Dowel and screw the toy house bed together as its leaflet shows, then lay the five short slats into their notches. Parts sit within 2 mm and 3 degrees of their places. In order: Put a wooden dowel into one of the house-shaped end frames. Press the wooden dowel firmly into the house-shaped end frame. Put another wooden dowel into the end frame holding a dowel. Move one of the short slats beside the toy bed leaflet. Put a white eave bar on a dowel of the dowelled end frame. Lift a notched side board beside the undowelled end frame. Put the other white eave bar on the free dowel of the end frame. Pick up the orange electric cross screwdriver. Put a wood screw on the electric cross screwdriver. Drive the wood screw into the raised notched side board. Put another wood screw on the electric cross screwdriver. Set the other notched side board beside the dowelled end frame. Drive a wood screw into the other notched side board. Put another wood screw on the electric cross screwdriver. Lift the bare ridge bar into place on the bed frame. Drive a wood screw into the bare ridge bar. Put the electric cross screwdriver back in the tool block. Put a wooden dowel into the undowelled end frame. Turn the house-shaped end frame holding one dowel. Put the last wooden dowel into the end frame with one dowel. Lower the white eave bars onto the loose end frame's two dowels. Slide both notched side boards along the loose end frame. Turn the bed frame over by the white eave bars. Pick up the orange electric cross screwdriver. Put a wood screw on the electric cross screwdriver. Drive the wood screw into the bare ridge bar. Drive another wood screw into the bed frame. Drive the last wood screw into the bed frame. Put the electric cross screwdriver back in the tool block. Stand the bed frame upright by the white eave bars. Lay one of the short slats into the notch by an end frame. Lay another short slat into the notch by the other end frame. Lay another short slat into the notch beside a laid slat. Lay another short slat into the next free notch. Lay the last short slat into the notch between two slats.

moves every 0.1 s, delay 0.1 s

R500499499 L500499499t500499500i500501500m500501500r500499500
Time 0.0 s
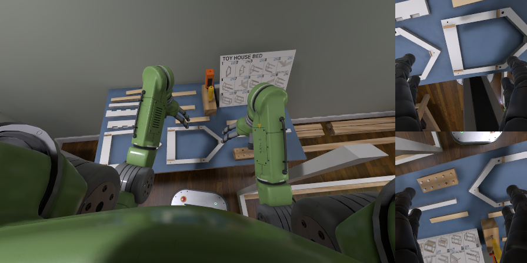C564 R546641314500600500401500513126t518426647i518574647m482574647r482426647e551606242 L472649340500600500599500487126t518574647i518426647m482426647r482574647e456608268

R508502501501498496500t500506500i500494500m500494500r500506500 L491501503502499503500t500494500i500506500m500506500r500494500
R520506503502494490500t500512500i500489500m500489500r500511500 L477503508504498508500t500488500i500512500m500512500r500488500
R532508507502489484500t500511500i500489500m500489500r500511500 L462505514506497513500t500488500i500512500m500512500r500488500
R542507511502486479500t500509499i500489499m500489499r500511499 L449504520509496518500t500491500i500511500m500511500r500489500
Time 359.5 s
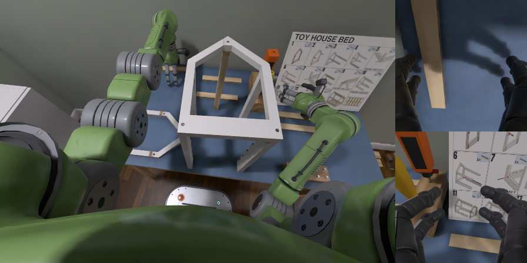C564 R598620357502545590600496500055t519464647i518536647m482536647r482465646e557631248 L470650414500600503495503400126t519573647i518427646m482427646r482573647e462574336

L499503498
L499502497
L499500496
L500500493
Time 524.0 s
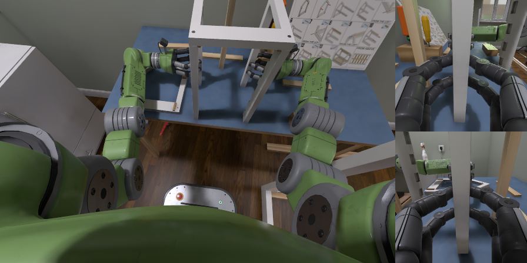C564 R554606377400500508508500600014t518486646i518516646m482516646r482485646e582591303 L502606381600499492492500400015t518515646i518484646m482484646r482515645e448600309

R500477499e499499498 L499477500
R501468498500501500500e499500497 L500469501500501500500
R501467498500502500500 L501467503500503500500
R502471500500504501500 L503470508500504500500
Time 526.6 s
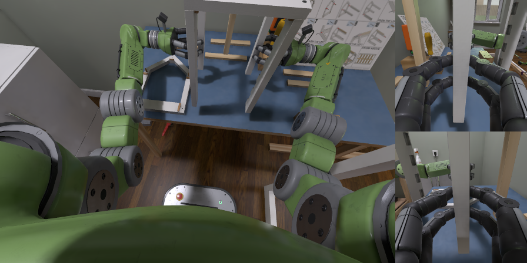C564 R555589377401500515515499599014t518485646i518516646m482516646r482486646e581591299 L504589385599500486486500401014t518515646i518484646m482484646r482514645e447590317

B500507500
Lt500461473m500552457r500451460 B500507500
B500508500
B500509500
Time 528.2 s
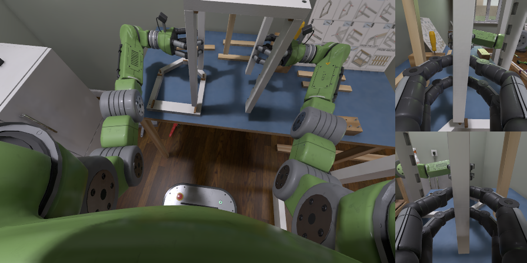C564 R555589377401500515515499599014t518485646i518516646m482516646r482486646e581591299 L504589385599500486486500401014t518515646i518484646m482484646r482514645e448590316

B500509500
B500508500
B500507500
B500506500
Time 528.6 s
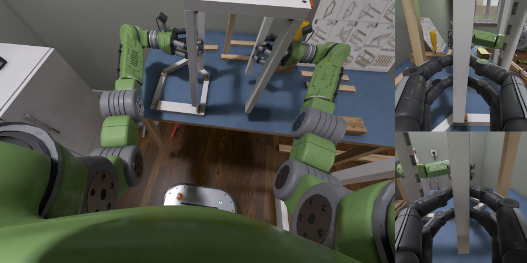C564 R555589377401500515515499599014t518485646i518516646m482516646r482486646e582591299 L504589385599500486486500401014t518515646i518484646m482484646r482514645e448590316

B500505500
B500504500
B500503500
B500502500
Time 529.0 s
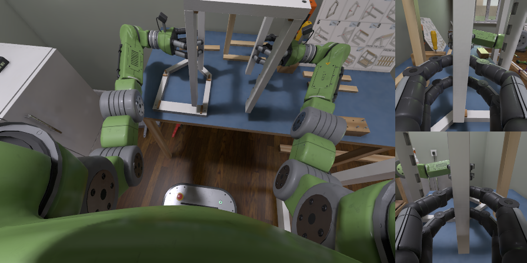C564 R555589377401500515515499599014t518485646i518516646m482516646r482486646e582591299 L504589385599500486486500401014t518515646i518484646m482484646r482514645e448590316

hold
B500501500
hold
hold
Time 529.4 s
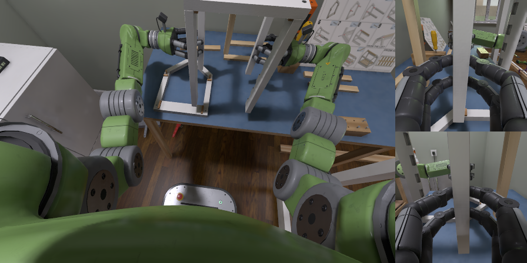C564 R555589377401500515515499599014t518485646i518516646m482516646r482486646e581591299 L504589385599500486486500401014t518515646i518484646m482484646r482514645e448590316

B500501500
hold
B500502500
Lt501461473i500553455m500552456 B500503500
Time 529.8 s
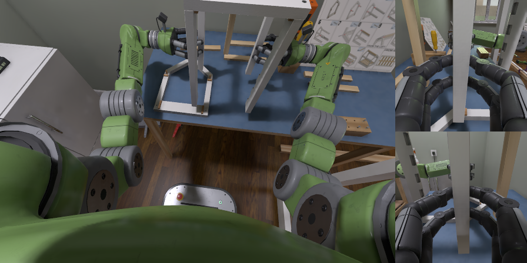C564 R555589377401500515515499599014t518485646i518516646m482516646r482486646e581591299 L504589385599500486486500401014t518515646i518484646m482484646r482514645e448590316

hold
B500503500
B500503500
B500503500
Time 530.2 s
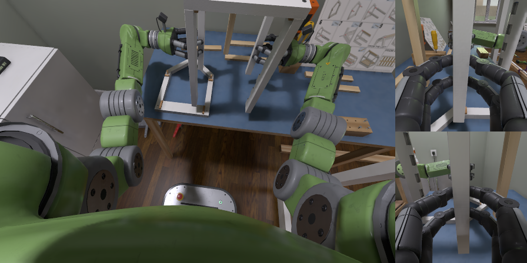C564 R555589377401500515515499599014t518485646i518516646m482516646r482486646e581591299 L504589385599500486486500401014t519515646i518484646m482484646r482514645e448590317

B500504500
B500504500
B500504500
B500504500
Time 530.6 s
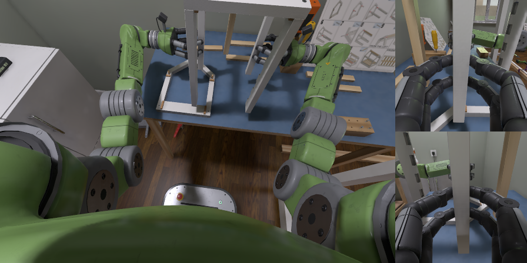C564 R555589377401500515515499599014t518485646i518516646m482516646r482486646e581591299 L504589385599500486486500401014t519515646i518484646m482484646r482514645e448590316

B500505500
B500505500
B500505500
B500505500
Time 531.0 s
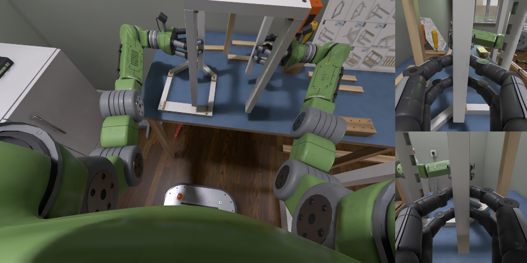C564 R555589377401500515515499599014t518485646i518516646m482516646r482486646e581591299 L504589385599500486486500401014t519515646i518484646m482484646r482514645e448590316

B500505500
B501506500
B501506500
B500505500
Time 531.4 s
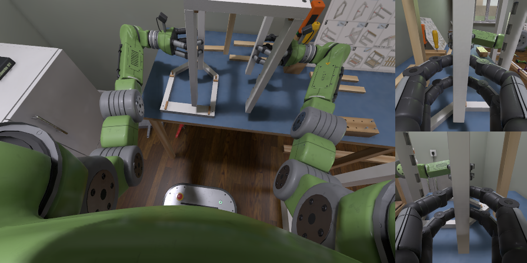C564 R555589377401500515515499599014t518485646i518516646m482516646r482486646e581591299 L504589385599500486486500401014t519515646i518484646m482484646r482514645e448590317

B499505500
B500506500
B500506500
B500505500
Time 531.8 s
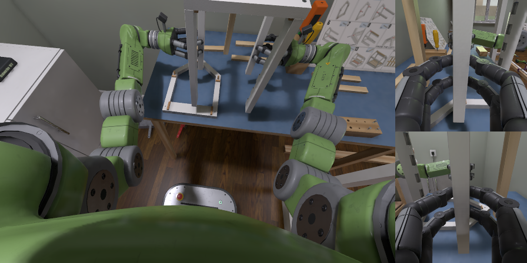C564 R555589377401500515515499599014t518485646i518516646m482516646r482486646e581591299 L504589385599500486486501401014t519515646i518484646m482484646r482514645e448590317

B500505500
B500505500
B500505500
B500505500
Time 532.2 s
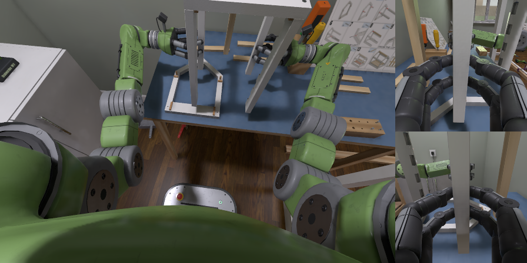C564 R555589377401500515515499599014t518485646i518516646m482516646r482486646e581591299 L504589385599500486486500401014t519515646i518484646m482484646r482514645e448590316

B500505500
B500505500
B500504500
B500504500
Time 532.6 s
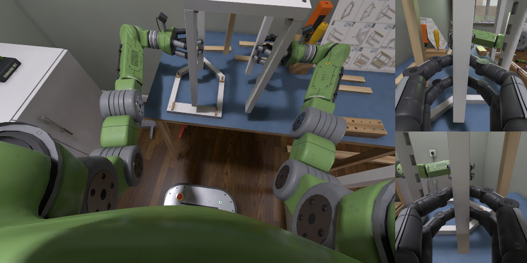C564 R555589377401500515515499599014t518485646i518516646m482516646r482486646e582591299 L504589385599500486486500401014t519515646i518484646m482484646r482514645e448590316

B500504500
B500504500
B500503500
B500503500
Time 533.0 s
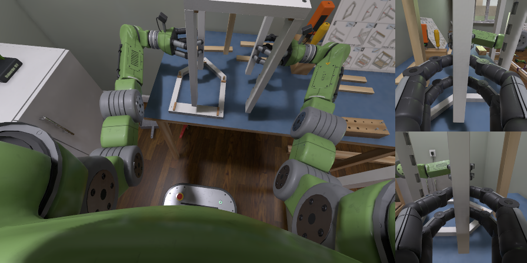C564 R555589377401500515515499599014t518485646i518516646m482516646r482486646e581591299 L504589385599500486486500401014t519515646i518484646m482484646r482514645e448590316

hold
B500502500
hold
B500502500
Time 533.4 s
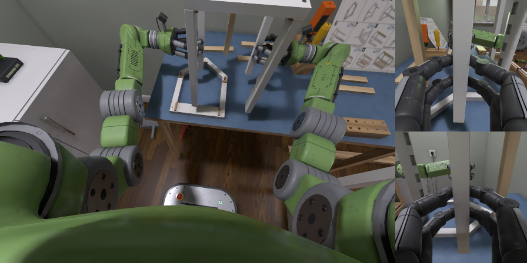C564 R555589377401500515515499599014t518485646i518516646m482516646r482486646e582591299 L504589385599500486486500401014t519515646i518484646m482484646r482514645e448590316

hold
hold
hold
Rt501539473i499447454m499448458r499550458 B500504500
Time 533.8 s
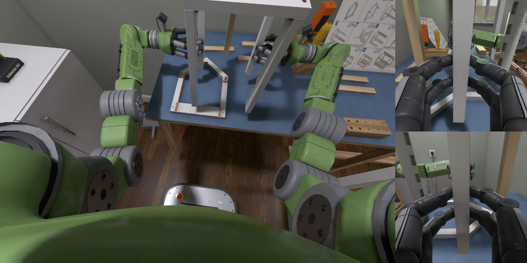C564 R555589377401500515515499599014t518485646i518516646m482516646r482486646e582591299 L504589385599500486486500401014t519515646i518484646m482484646r482514645e448590316

Lt500461474m500552455r500451461 B500516500
B500531500
B500542500
B500543500
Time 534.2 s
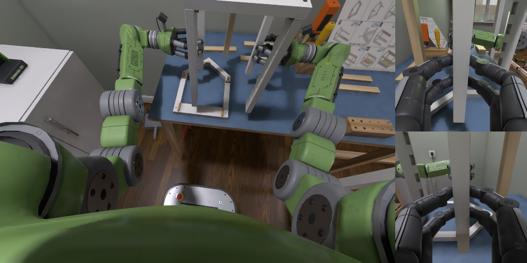C564 R554589378401499515515499599014t519485646i518516646m482516646r482486646e579591300 L503589385599500486486500401014t519515646i518484646m482484646r482514645e445590317

R498498498499500500500 B500535500
B500519500
hold
hold
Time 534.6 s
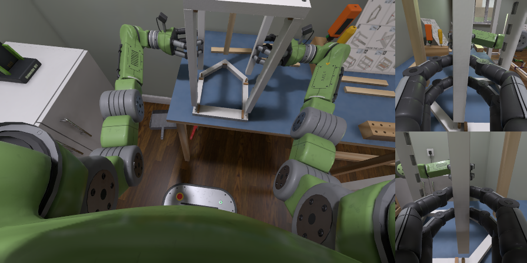C564 R556589377401501515515499599014t519485646i518516646m482516646r482486646e585591299 L505589385599499486486500401014t518515646i518484646m482484646r482514645e451590316

L503498498499500501500
R497498499499500500500
hold
hold
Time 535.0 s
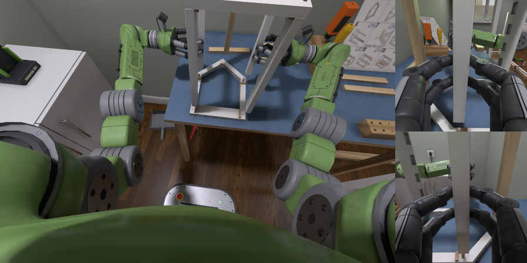C564 R555589377401500515515500599014t519485646i518516646m482516646r482486646e581591299 L504589385599500486486500401014t518515646i518484646m482484646r482514645e447590317

hold
L501498498
hold
hold
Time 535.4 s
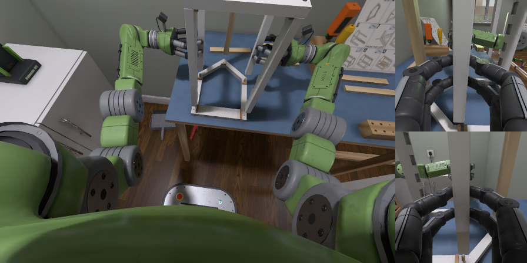C564 R555589377401500515515500599014t519485646i518516646m482516646r482486646e581591299 L504589385599500486486500401014t518515646i518484646m482484646r482514645e448590317

hold
R498503498498500500500 L498504498498500500500
R497509498 L497510498
R498511499498500500500 L497512499498500500500
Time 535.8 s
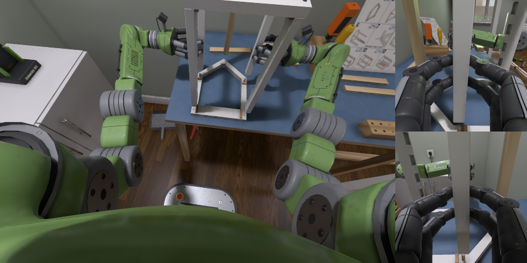C564 R555590377401500515515500599014t519485646i518516646m482516646r482486646e581591299 L504590385599500486486499401014t518515646i518484646m482484646r482514645e448590316

R499508499 L499509499
R499504498 L500505498
hold
R500498498 L499498498
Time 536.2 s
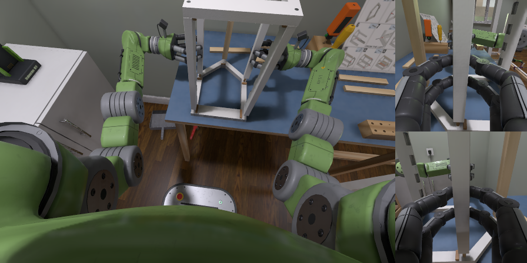C564 R554594377401500515515502599014t519485646i518516646m482516646r482486646e581593299 L503595385599499486486498401014t518515646i518484646m482484646r482514645e448591316

hold
hold
hold
R500500499 L500500499
R500501499e501498503 L500501499e500503503
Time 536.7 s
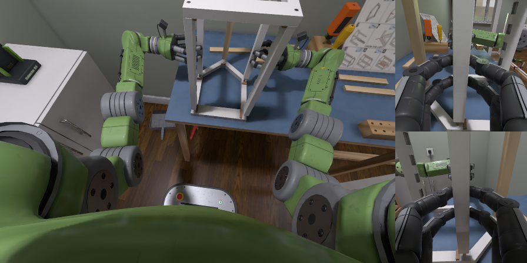C564 R554594377401501515515501599014t519485646i518516646m482516646r482486646e581593299 L503595385599499486486498401014t518515646i518484646m482484646r482514645e448591316

R500502499e501497502 L500501499e500506503
R500501499e501496502 L499501499e500505503
L499499499
R499498499
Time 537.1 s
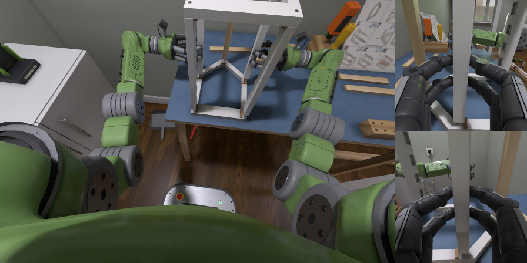C564 R554595378401500515515502599014t519485646i518516646m482516646r482486646e581591299 L503595385599499486486498401014t518515646i518484646m482484646r482514645e448593317

hold
hold
hold
R500499498 L500499498
L500500498
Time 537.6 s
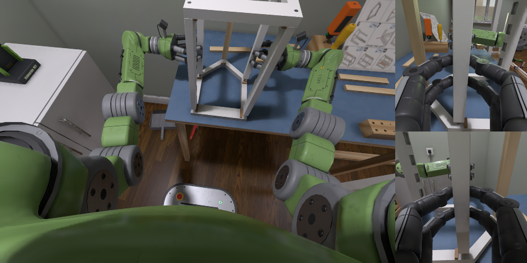C564 R554595378401500515515501599014t519485646i518516646m482516646r482486646e581591299 L503595385599499486486498401014t518515646i518484646m482484646r482514645e448593317

R500500498
R499500498 L500500499
R499500498 L499500499
R499500499 L499500498
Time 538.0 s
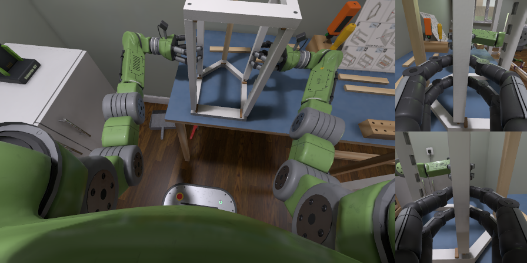C564 R554596378401500515515501599014t519485646i518516646m482516646r482486646e581592299 L503596385599499486486498401014t518515646i518484646m482484646r482514645e448593317

R500501499 L500501498
L500501498t500462474m500552454
R500500498 L500501498
R500501498 L499501498
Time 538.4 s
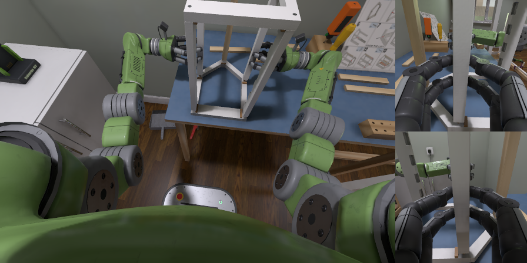C564 R554596378401500515515501599014t519485646i518516646m482516646r482486646e581592299 L503596385599499486486498401014t518515646i518484646m482484646r482514645e448593317

R500502499 L499502499
R500503499 L500503499
R500504499 L500504499
R500504499 L499504499
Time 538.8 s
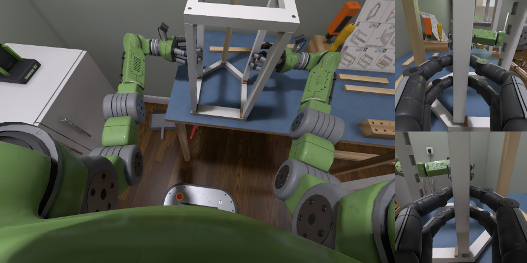C564 R554597378401500515515501599014t519485646i518516646m482516646r482486646e581592300 L503597386599499486486499401014t518515646i518484646m482484646r482514645e448594317

hold
hold
R500504499 L500504499
R500506499 L500506499
R500506499 L499506499
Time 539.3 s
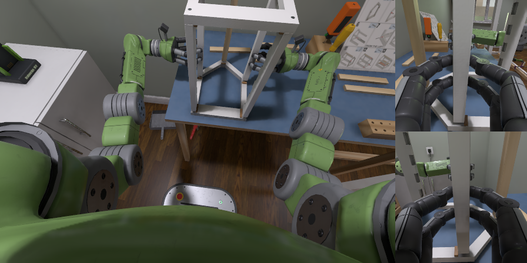C564 R554597378401500515515501599014t519485646i518516646m482516646r482486646e581592300 L503597386599499486486499401014t518515646i518484646m482484646r482514645e448594318

R500507499 L500507499
R500508499 L500508499
R500509499 L500508499
R500509499 L500509499
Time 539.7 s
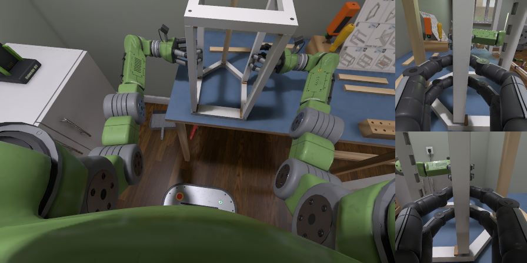C564 R554598379401500515515500599014t519485646i518516646m482516646r482486646e582592301 L503598386599499486486499401014t519515646i518484646m482484646r482514645e448594318

R500510499 L499509500
R500511499 L499510500
R500512499 L500511499
hold
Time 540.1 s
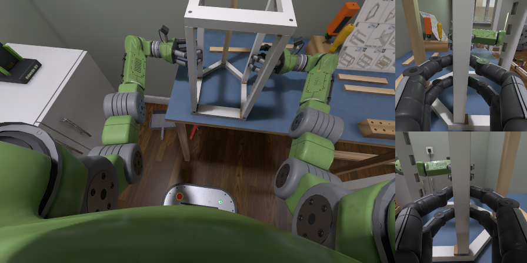C564 R554599379401500515515500599014t519486646i518516646m482516646r482486646e582592302 L504599387599499486486499401014t519515646i518484646m482484646r482515645e448594319

hold
Lt500461472i500553456m500551458r500450458
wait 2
R500509499 L499508500
R500507499 L499507500
R500506499 L499505499
R500505499 L499504499
R500503499 L499503499
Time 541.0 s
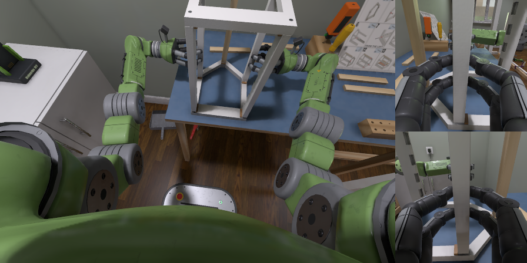C564 R554599379401500515515501599014t519485646i518516646m482516646r482486646e582592301 L503599386599499486486499401014t519515646i518484646m482484646r482514645e448594319

R500502498 L499501499
hold
hold
hold
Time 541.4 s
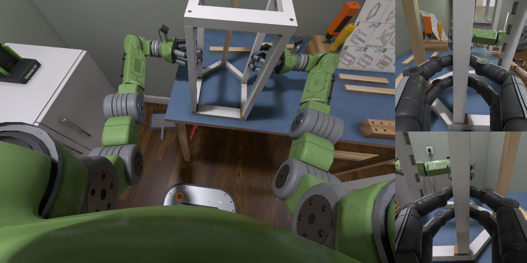C564 R554599378401500515515501599014t519485646i518516646m482516646r482486646e581592300 L503599386599499486486498401014t519515646i518484646m482484646r482514645e448594318

R500499499499500500500 L500499499
hold
hold
hold
R500498499
